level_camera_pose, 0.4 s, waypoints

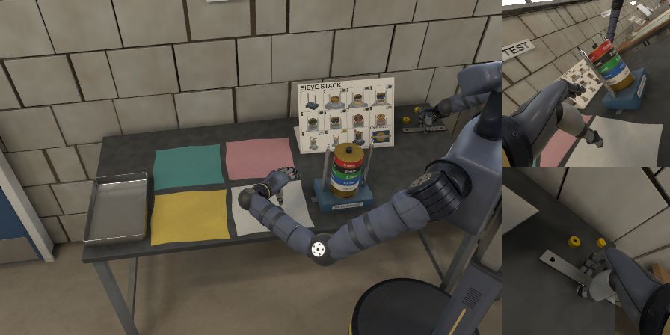R 758 1309 1612, 0 100 0, -5 0 100, 27, tips 15 24 125, 24 66 126, 7 66 126, -10 40 66, -21 39 59. L 102 1177 1119, 38 82 43, -54 58 -61, 96, tips 15 12 123, 21 -106 124, 4 -106 125, -13 -107 122, -28 -104 102. Base. Camera 1324, -2 69 72, 100 3 0
R690827653500600500495500600027t500500500i500500500m500500500r500500500l500500500 L526794530538582543446558439096t500500500i500500500m500500500r500500500l500500500 B500500500

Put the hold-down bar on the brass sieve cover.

R690828653500600500495500600009t501511498i499496499m499497498l500501500
